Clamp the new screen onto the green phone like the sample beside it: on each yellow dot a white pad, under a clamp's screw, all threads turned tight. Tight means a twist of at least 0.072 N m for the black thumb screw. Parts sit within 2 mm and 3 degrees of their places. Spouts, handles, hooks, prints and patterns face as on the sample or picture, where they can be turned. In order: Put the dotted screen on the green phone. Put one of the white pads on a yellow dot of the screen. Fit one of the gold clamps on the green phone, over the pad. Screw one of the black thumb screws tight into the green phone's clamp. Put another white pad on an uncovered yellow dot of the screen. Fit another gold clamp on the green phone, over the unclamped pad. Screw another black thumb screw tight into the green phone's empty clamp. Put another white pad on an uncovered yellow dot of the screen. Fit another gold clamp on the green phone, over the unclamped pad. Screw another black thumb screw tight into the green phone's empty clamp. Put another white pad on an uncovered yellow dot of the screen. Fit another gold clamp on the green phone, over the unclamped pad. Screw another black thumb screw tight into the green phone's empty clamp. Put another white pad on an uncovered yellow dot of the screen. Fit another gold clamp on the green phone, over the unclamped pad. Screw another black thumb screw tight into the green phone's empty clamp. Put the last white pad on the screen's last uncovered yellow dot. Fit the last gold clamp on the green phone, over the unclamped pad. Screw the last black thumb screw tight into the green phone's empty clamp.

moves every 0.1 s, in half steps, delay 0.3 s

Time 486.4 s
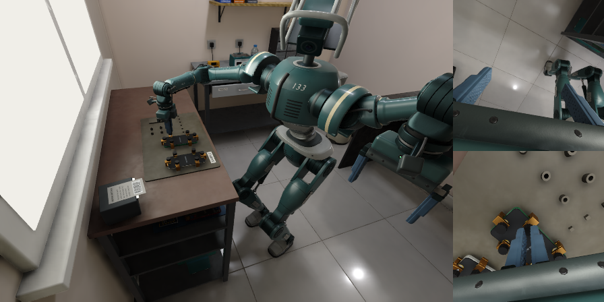C538 R437649473502600501510499599009e474598537 L582584322500600500446500584110e647541357

R500500500497376500500e499488504
R500500500499378502500
R500498500499378502500
R500500500497378500500
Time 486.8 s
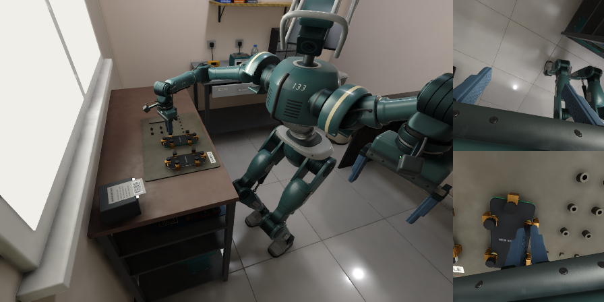C538 R437649473502600500429501570009e474597537 L582584322500600500446500584110e647541357

R498500499497376500500
R498500499499376502500
R501500498499376502500
R500500500497378500500
